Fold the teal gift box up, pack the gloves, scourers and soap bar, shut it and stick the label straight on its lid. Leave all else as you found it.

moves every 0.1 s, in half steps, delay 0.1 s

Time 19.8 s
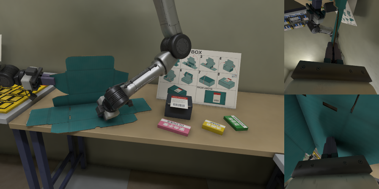C525 R459614432456574551548568444000e537536447 L411577435599512505500461592002e316508415

L520532441544536537500
L511520463526522523500
L502506483507510508500
hold
hold
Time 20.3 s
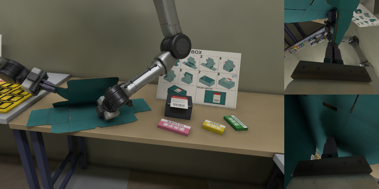C525 R459614432456574551548568444000e537536447 L415582426594534493527441576002e315508418

L494492511484494487521
L493484526472482476500
L490476545459470467500
L489472560450460462500
L485474571443454463500
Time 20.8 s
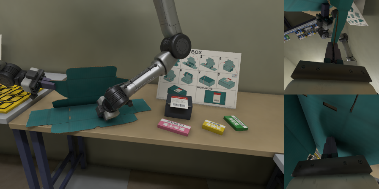C525 R459614432456574551548568444000e537536447 L413578432599517502506455589006e316509415

L472482574441454466500
L463490573438456472500
L462498577436460475500
L453508581431472477500
L445516579430482479540
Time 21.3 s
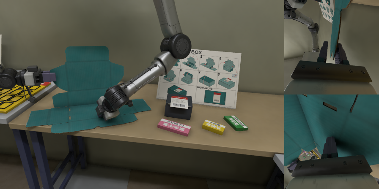C525 R459614432456574551548568444000e537536447 L405575451593501536464512593023e318510412

L438520549437486487540
L439520508441486496540
L463520480437484508540
L494522469429482515539
L510526464425482517500
